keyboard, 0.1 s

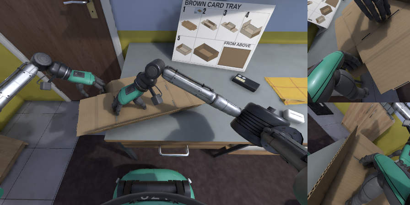R -99 423 250, -4 100 0, -97 -4 -23, 96, tips 15 -13 122, 21 106 124, 4 106 125, -13 107 121, -28 104 102. L -303 447 364, -1 100 1, -96 0 -27, 63, tips 15 -8 124, 21 -85 126, 5 -86 125, -13 -86 122, -27 -89 109. Base. Head 0 44. Camera 1218, 0 83 57, 100 0 0

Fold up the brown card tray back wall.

R> x7 L> f1 middle -1 1 0
